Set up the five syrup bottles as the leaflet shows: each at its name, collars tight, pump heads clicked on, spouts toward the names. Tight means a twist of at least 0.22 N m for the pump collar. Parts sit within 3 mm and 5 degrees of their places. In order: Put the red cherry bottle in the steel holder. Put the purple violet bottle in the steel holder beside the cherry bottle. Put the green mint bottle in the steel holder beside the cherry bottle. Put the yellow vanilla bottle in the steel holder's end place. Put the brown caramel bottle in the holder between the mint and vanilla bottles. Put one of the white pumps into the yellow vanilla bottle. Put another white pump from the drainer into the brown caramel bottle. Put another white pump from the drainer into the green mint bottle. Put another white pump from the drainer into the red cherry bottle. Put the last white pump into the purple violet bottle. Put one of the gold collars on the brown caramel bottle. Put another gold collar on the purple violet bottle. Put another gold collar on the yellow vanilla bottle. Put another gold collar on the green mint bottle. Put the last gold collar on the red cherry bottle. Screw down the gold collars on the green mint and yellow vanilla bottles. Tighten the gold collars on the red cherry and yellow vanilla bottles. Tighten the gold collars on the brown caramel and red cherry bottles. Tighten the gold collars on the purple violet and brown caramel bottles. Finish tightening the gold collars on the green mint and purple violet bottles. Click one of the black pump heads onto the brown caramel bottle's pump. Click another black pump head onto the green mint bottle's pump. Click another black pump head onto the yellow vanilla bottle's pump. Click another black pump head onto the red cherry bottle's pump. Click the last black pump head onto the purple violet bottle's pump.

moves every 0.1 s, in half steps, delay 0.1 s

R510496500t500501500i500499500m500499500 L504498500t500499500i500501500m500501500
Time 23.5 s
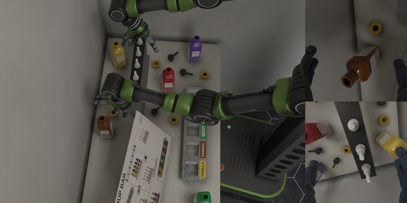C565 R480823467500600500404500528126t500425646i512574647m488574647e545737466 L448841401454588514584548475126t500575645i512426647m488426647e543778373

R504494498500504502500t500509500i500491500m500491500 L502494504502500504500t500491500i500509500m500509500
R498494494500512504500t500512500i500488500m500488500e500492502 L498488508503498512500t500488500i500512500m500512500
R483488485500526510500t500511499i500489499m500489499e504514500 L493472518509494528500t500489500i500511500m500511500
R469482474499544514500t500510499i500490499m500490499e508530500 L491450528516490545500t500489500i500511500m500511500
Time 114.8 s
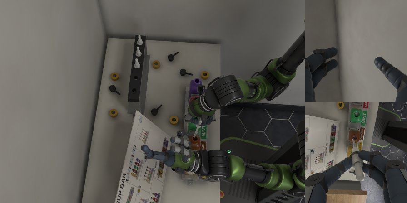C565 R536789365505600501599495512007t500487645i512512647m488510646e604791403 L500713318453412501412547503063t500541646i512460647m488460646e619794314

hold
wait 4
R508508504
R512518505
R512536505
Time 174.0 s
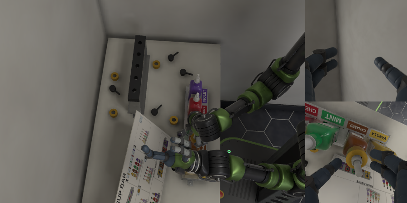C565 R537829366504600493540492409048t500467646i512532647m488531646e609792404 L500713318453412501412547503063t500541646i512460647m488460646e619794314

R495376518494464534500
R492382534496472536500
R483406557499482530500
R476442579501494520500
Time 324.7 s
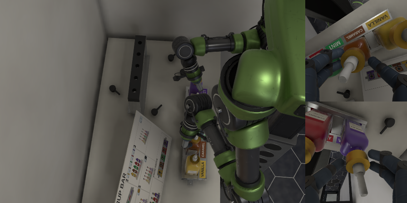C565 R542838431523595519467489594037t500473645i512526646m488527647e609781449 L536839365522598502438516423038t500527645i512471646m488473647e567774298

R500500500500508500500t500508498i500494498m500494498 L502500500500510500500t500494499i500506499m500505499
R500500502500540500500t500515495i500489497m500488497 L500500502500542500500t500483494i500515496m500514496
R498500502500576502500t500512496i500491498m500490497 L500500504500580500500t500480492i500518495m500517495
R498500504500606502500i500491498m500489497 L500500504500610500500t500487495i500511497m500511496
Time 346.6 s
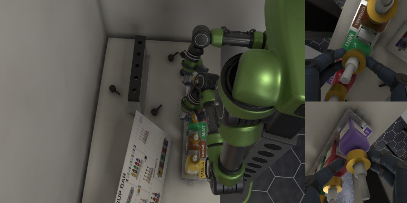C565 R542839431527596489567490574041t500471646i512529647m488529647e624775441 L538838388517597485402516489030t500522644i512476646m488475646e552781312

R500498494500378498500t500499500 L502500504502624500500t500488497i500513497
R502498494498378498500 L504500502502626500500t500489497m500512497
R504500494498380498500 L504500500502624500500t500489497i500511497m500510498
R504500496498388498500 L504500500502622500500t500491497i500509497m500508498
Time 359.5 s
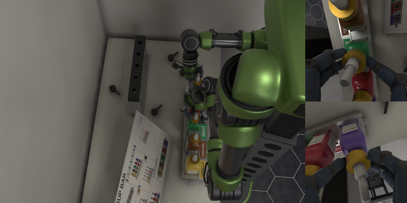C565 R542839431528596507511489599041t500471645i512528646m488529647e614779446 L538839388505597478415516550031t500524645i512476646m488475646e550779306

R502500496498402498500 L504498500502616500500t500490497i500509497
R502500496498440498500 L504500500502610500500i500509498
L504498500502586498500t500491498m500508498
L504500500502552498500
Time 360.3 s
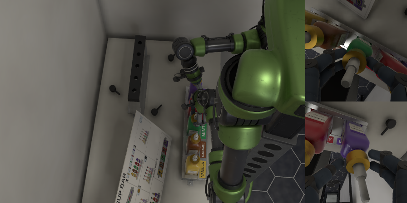C565 R542839431522596518467490594041t500471645i512529646m488529647e609781449 L538839388490598481470515594032t500524645i512476647m488475646e551775297

Rt500503500i500496500m500495499 Lt500494499i500505499m500505499
R502500500500502500500t500504500m500494499 Lt500498500i500502500m500502500
Ri500496501 L500500500500494500500t500501500i500499500m500499500
Rt500504500i500496500m500501500 L498500500500466500500t500502500i500498500m500498500
R500500500500502500500t500508498i500494498m500493498 L496500500500434500500t500503500i500497500m500497500
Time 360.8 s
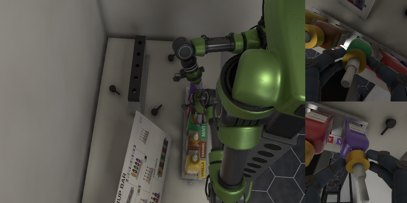C565 R542839431523596518468490594034t500474645i512525647m488526646e609781449 L538839388491598480465515593035t500526645i512474647m488473647e551775297

Rt500521492i500484494m500482494 L496500500500406500500i500497500
R500500500500508500500t500527488i500478492m500476492 L496500500500390500500m500498500
R500500502500540500500t500520492i500484495m500482495 L498498500498382502500t500502500m500499500
R500498504500576500500i500484495m500481495 L498498498498378502500
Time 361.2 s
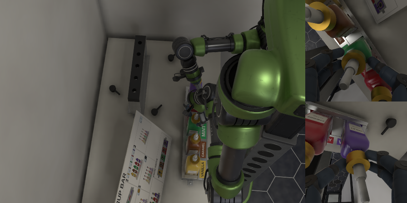C565 R542839431524596517474490596030t500477644i512523646m488525646e609781449 L538839388504598479420516558040t500528645i512472647m488471647e550778304

R498498504500604500500t500519493 L498498498498376502500
R500500504500616500500t500520492i500483495m500480494 L498500496500374500500t500501500
R500500504500620500500t500523491i500481494m500479493 L500500496500376500500
R500498504500620500500t500525490i500479493m500477492 L500500494498384500500
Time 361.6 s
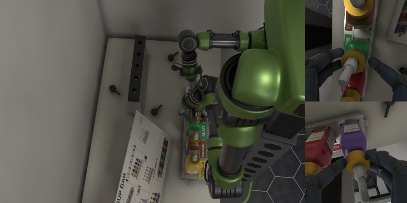C565 R542839431530595499535490593030t500477644i512523646m488525646e617778444 L538839387517598487402516490041t500530645i512471647m488471647e553780311

R502498504502622500500t500525489m500476491 L500498496498418502500
R502498502502620502500 L500500498498456500500
R504498502502616502500t500524490i500481493m500477492
R504498500500604502500t500523491i500482494 L500500500
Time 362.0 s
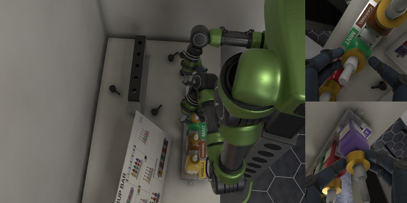C565 R541839432523595481586489549029t500478644i512521646m488525646e628773439 L538839387521598493412516455041t500530645i512471647m488471647e554781314

R502498498500574502500t500522491i500483494
Ri500485495
Ri500487496
Rt500521492i500489497m500477492
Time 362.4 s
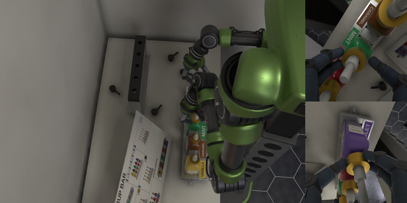C565 R541839432515596475597490521027t500478644i512519645m488526646e634769439 L538839388521597493412516455041t500530645i512471647m488471647e554781314

Rt500519493i500490497
Rm500478493 L500500496
Rt500518494i500491498
Rt500517494i500492498m500479493
L500500494
Rt500516494i500493498m500480493
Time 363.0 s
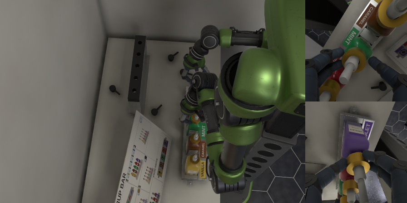C565 R541839432515596475597490520027t500478644i512519645m488526647e634769439 L538839388521597493412516456041t500530645i512471647m488471647e554781314

hold
Ri500494498
Rt500515495 L500500496
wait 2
R502500494500482500500 Lt500495500i500506500m500505500
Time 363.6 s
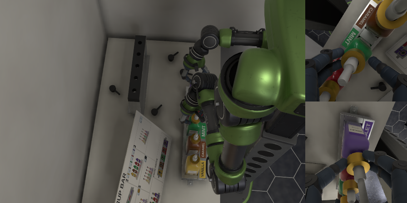C565 R541839432515596475597490520027t500478644i512519645m488526646e634769439 L538839387521597493412516456041t500530645i512471647m488471647e554781313

R502500492500464500500
R500500492500464500500 Lt500495500m500505500
L500500498500502500500t500497499i500503499m500503499
R500502498500492498500t500510497i500498500m500484495 Lt500489496i500510497m500509497
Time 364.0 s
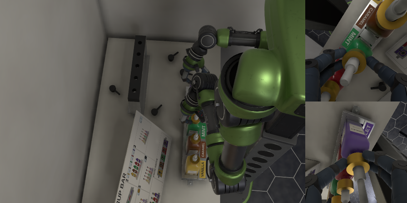C565 R541839431518596478593490536027t500478644i512519645m488526646e632771439 L538839387521597493412516456033t500525645i512475647m488474647e554781313

Rt500512497i500497500m500483495 L500500500500508502500t500481492i500517494m500516495
Rt500514495i500495499m500481494 L500500502500540500500t500479491i500519493m500518494
Rt500516494i500493498m500479493 L500498502500578500500t500477491i500521493m500521494
L500498502500608500500t500477491m500521493
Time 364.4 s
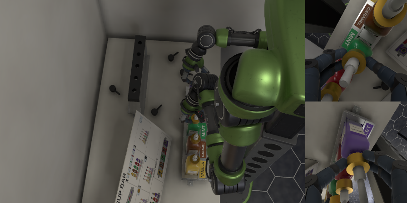C565 R541839431519596478592490537027t500478644i512519645m488526647e631771439 L538839387519597489405516473029t500522644i512477646m488475646e553781312

Rt500515495 L502498502500620500500t500477490i500522492m500521493
L502498502500624500500t500477491i500521493
L504498502502626500500t500478491
L504498500502624500500
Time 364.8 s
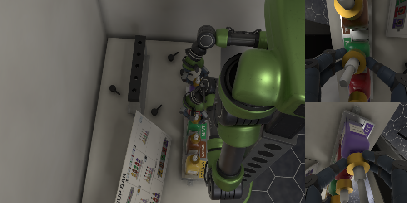C565 R541839431519596478592490537027t500478644i512519645m488526646e631771439 L538839388508597478410516541029t500522644i512477646m488476646e551779306

L504498500502622500500
L504498500502614500500t500479492i500520493m500519494
L504498498502604500500
L504498500502572498500i500516494
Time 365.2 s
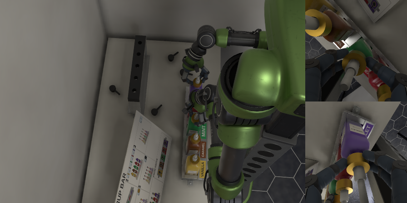C565 R541839431519596478592490537027t500478644i512519645m488526646e631771439 L538839388492597478454516587028t500523644i512480646m488476646e550776298

L506498500502540498500t500479492i500513495m500519494
Lt500480493i500511496m500517495
R504500500 L508498502t500481493i500508497m500518494
Lt500482494i500506498
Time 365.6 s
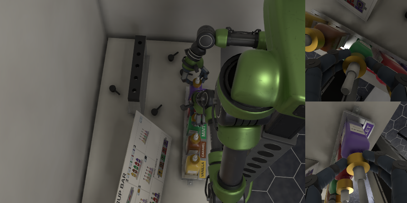C565 R541839431520596478592489537027t500478644i512519645m488526646e631771439 L537839388489597481469515594027t500523644i512483645m488475646e551774296

Lt500484494m500517494
L508498502500490498500t500485495i500505499m500516495
L508498502500470498500
L508498502500462498500
L506498502
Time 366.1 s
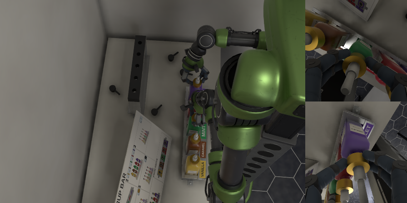C565 R541839431519596478592490537027t500478644i512519645m488526646e631771439 L537839388491598480461515591027t500523644i512483645m488475646e550775298

L504498500500486500500
Lt500491498i500499500m500512497
hold
L500500500
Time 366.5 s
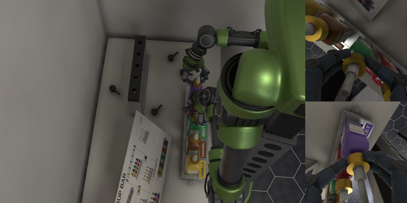C565 R542839431519596478592490537027t500478644i512519645m488526647e631771439 L538839388493598479453515587028t500523644i512482645m488474647e550775298

Lt500492498
Rt500511496i500496499m500483494 Lt500494498m500510497
Rt500504499i500499500m500494499 Lt500498499m500503499
Rt500499500i500501500m500501500 Lt500501500i500499500m500499500
R500490500t500498500i500502500m500502500 L502500500500502500500t500502500i500498500m500498500
R500474500t500497500i500503500m500503500 L502498500t500503500i500496500m500497500
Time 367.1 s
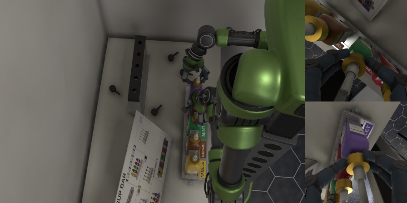C565 R541839431519596478592490537030t500476644i512520645m488528647e631771439 L538839388493598479453515587030t500524645i512481646m488472647e550775298

R500442500t500496500i500504500m500504500 L502486500500500500500t500504500i500495500m500496500
R500416500t500492501i500511501m500505500 L500470500t500509501i500487501m500494500
R492400504502500500500t500493501i500512501m500503500 L500438500i500487501m500497500
R477404511506500500500i500508501 L500414498500496498500i500492501
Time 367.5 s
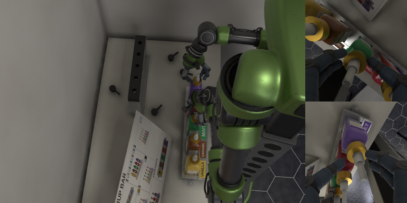C565 R541829431519596478592490537043t500470645i512527646m488532647e632770439 L538836388493598479453515587044t500531645i512472646m488467647e550775298

R455426520508504500500 L498404498506478492500i500498500
R431456529510508498500 L494412496515454483500
R405484532510504496500 L488432497523430475500
R383504531514498495500 L482450499529416471500
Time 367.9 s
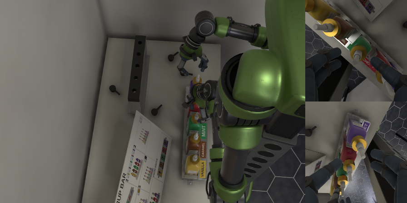C565 R534818435519597482593488534049t500467645i512533647m488532647e621776440 L538821387502599484441514579050t500534646i512467647m488467647e554775297

R371514526516488493500 L478464503533408469500
R365518522518480495500 L474470507535406472500
R365520516520474497500 L468472509537406472500
R367522514520472499500 L464472510539406474500
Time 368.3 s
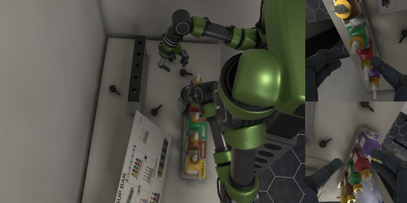C565 R512820440523597493590481539049t500467645i512533647m488532647e595784444 L535815389521597510410515542050t500534646i512467647m488467647e566772295

R369522510520472503500 L456472510543406476500
R369524510518474507500 L450468510547408478500
R370524508513476513500 L440466505551410482500
R370526508511478517500 L436462501555412484500
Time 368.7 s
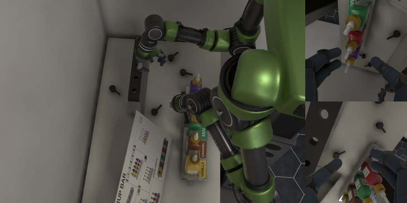C565 R490824442523597507583477551049t500467645i512533647m488532647e574785445 L527810391520587546403525495050t500534646i512467647m488467647e581768295

R372526506507482520500 L430460495559412489500
R374530504505484524500 L429456487562414491500
R376538503501486528500 L425448479566416497500
R384550503497488530500 L423440473568420501500
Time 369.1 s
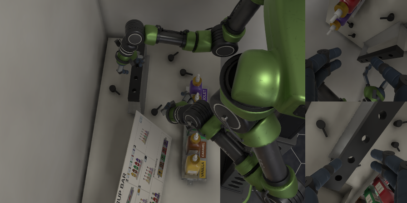C565 R467829443511598513579483559049t500467645i512533647m488532647e559782445 L514802391494565576418540459050t500534646i512467647m488467647e599761299

R398572504495492530500 L417428468570424505500
R418594502493496530500 L413420466570430507500
R440614501493498526500 L409412464568438511500
R460624502493500522500 L409408464565444515500
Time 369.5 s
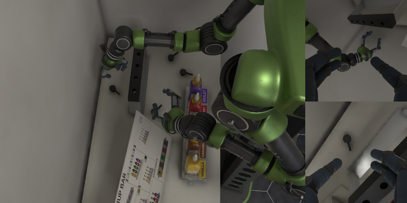C565 R449842443495599511578497563049t500467645i512533647m488532647e551780446 L499790386457531585438558447050t500534646i512467647m488467647e611757310

R476624503493502516500 L409404464561452519500
R488614503493504512500 L413402464557458521500
R496590502 L413400464553464522500
R502562500 L418398462551470524500
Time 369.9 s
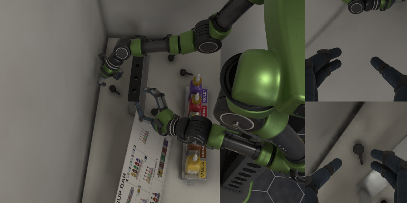C565 R444862443487599507578505562049t500467645i512533647m488532647e545778447 L483773380433497574445570454050t500534646i512467647m488467647e611760320

R502532500 L420396462549474524500
L424392461549476526500
L430390457549478526500
L434388453547480528500
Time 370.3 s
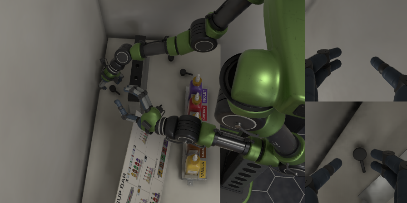C565 R444868443486599507578507562049t500467645i512533647m488532647e544777447 L468754374425467558441574466050t500534646i512467647m488467647e603768327

L440386445547484528500
L447384442547486530500
L455384436547488532500
L461384432547488532500
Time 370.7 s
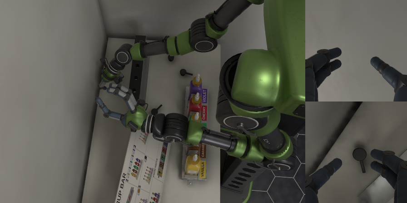C565 R444868443486599507578507562049t500467645i512533647m488532647e544777447 L458735364428442539432571481050t500534646i512467647m488467647e592775333

L469384429547490534500
L477386425547492534500
L485394427543496534500
L491404432537498532500
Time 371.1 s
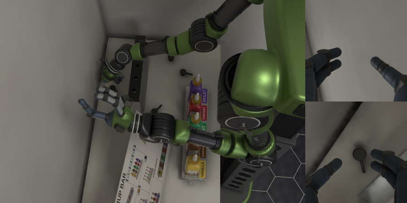C565 R444868443486599507578507562049t500467645i512533647m488532647e544777447 L453715352440421516420560494050t500534646i512467647m488467647e579781338

L496426446529498525500
L500450462519498517500
L503474480512500511500
L504488490
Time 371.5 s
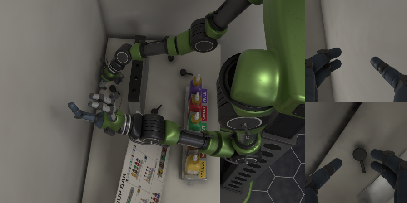C565 R444868443486599507578507562049t500467645i512533647m488532647e544777447 L451703343452412503412548502050t500534646i512467647m488467647e571783339

L504494496502500502500
hold
hold
hold
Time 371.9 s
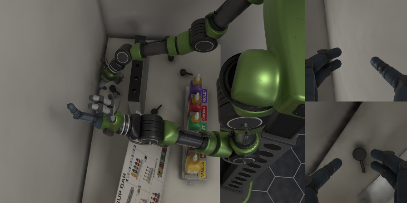C565 R444868443486599507578507562049t500467645i512533647m488532647e544777447 L452702342453412501412547503050t500534646i512467647m488467647e570783339

hold
L504500500
R504498500 L506498502
L506498504
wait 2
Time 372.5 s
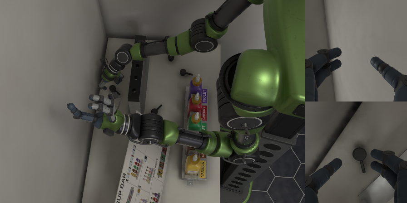C565 R444868443486599507578507562049t500467645i512533647m488532647e544777447 L452702343453412501412547503050t500534646i512467647m488467647e570783339

R502498500
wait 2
R504508500t500501500i500499500m500499500
R504520500t500508499i500494499m500493499
R502540500500502500500t500502500i500497500m500497500
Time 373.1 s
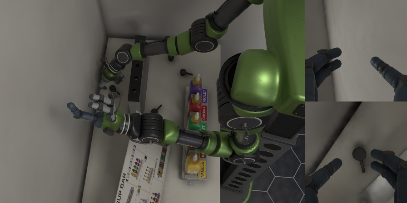C565 R445868443486599507578507562048t500467645i512532647m488532647e544777447 L452702343453412501412547503050t500534646i512467647m488467647e570783339

R500552500t500509499i500493499m500493499
R500552500t500498501i500500501m500501500
R504540500i500501500
R504522502
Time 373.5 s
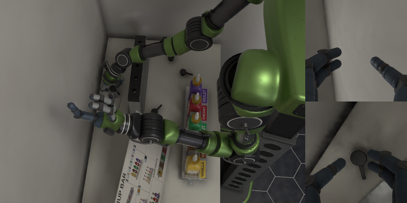C565 R444877443487599507579507561038t500472645i512528647m488527646e536773447 L452702343453412501412547503050t500534646i512467647m488467647e570783339

hold
hold
hold
hold
